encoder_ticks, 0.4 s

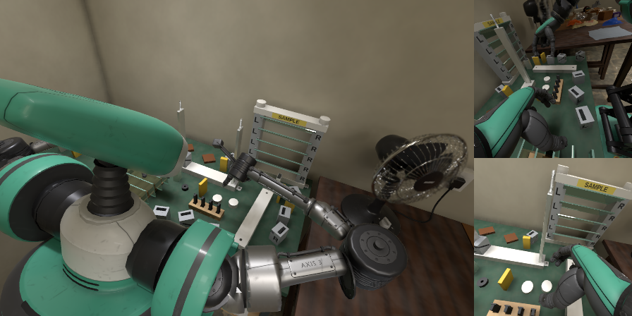R joints 130 65 -105 139 63 -66 103, 475 -104 168, 10 40 -91, 97 -23 0, 65, tips 15 6 125, 24 87 126, 6 87 126, -10 40 66, -21 39 60. L joints 55 74 -32 126 115 -73 -9, 383 158 141, -36 -20 -91, -48 88 0, 69, tips 15 -5 125, 24 -89 126, 6 -89 125, -10 -40 66, -22 -40 59. Torso joints 141. Base. Camera -83 -297 721, 75 25 -62, 39 -92 10
3525,2793,853,3631,2765,1303,3221,65,15,6,125,24,87,126,6,87,126,-10,40,66,-21,39,60,2670,2889,1684,3477,3361,1220,1941,69,15,-5,125,24,-89,126,6,-89,125,-10,-40,66,-22,-40,59,141,0,0,2048

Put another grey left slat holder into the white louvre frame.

3523,2979,881,3585,2851,1330,3003,65,15,6,125,24,87,126,6,87,126,-10,40,66,-21,39,59,2657,2784,1615,3495,3310,1197,1928,69,15,-5,125,24,-89,126,6,-89,125,-10,-41,66,-21,-40,59,141,0,0,2048
